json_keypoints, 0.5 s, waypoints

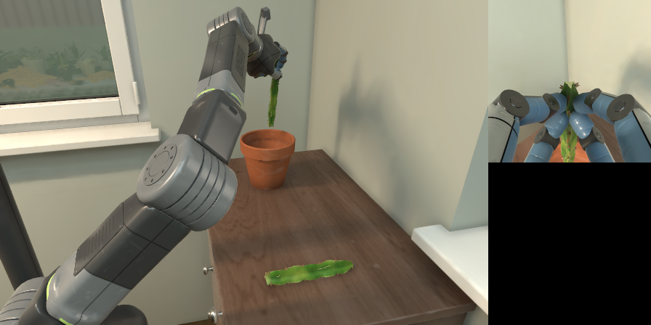R 518 488 330, 56 71 -43, 34 -67 -66, 7, tips 0 -14 146, 14 2 147, 1 9 145, -10 -2 146. Camera 266 -391 500, 16 88 -44, 98 -20 -2
{"arm": {"points": [450.5, 403.7, 381.8, 513.2, 497.5, 338.8, 522.3, 479.4, 321.0], "thumb": [0.0, -13.9, 145.7], "index": [13.9, 2.0, 147.1], "middle": [1.3, 9.1, 145.4], "ring": [-9.9, -1.6, 146.1]}}

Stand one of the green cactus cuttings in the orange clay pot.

{"arm": {"points": [456.6, 409.8, 288.3, 519.0, 498.9, 236.7, 525.3, 484.8, 224.0], "thumb": [0.0, -7.1, 142.1], "index": [0.1, 0.3, 139.8], "middle": [-0.3, -0.7, 140.0], "ring": [0.9, 0.3, 140.3]}}
